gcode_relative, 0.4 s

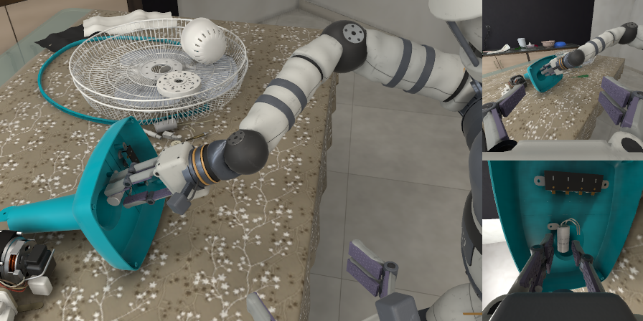R 654 65 117, 88 9 -46, -45 -7 -89, 33. L 339 262 241, 65 -75 -14, -76 -65 -4, 120. Camera 340 570 658, 17 -75 -64, -98 -22 0

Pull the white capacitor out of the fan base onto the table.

T1 G91 G1 X8.8 Y0.9 Z-4.2
